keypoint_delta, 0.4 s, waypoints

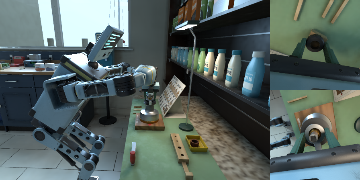R 107 365 1046, 1 96 28, 100 0 -6, 53. L 129 519 1357, 1 100 -1, -22 1 98, 49. Base. Camera 559, 0 28 96, 100 -1 0

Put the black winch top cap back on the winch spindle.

R501498500480499500518500500 L500463498501499493496499511 B499500500
